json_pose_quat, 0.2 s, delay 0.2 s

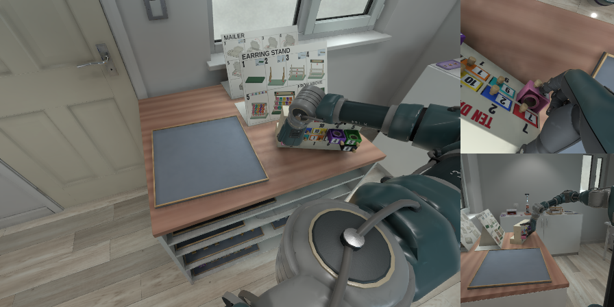R 290 -626 937, 52 -70 -49, -28 40 -87, 67, tips 15 -9 124, 15 101 125, 7 44 74, -10 40 66, -22 39 59. Base. Head -50 48. Camera 99 -64 1420, 43 -51 -74, -77 -64 0
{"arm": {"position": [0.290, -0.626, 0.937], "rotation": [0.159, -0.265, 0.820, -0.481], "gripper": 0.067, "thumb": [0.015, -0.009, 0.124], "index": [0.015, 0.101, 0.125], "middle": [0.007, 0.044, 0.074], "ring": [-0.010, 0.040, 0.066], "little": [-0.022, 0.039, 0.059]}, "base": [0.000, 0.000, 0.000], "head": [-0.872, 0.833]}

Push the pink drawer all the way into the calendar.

{"arm": {"position": [0.291, -0.629, 0.932], "rotation": [0.164, -0.263, 0.811, -0.497], "gripper": 0.056, "thumb": [0.015, -0.006, 0.125], "index": [0.015, 0.100, 0.125], "ring": [-0.010, 0.040, 0.065], "little": [-0.021, 0.039, 0.059]}}
